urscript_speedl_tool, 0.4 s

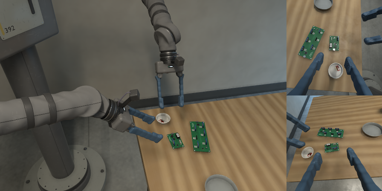R 34 557 513, 75 64 20, 25 0 -97, 70. L 107 560 643, 7 85 -53, -99 0 -14, 59. Camera 1435, 0 63 78, 100 0 0

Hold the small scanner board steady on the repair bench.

halt
